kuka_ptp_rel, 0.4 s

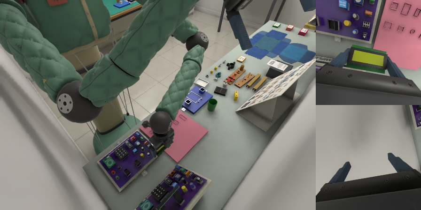R joints 67 -4 -49 93 -4 -116 -41, 863 149 1492, 78 -27 -57, -58 5 -81, 110. L joints 45 29 -76 98 50 -86 70, 664 34 879, 0 0 -100, -7 100 0, 99. Torso joints 944. Camera 982 -190 1649, -53 37 -76, 63 78 -6

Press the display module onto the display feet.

R: PTP_REL {A1 0.00, A2 -0.06, A3 -0.06, A4 -0.06, A5 -0.04, A6 0.00, A7 0.03}
L: PTP_REL {A1 -0.24, A2 -9.02, A3 -1.71, A4 -2.96, A5 -2.60, A6 -2.84, A7 5.90}
L: GRIP(88.6)
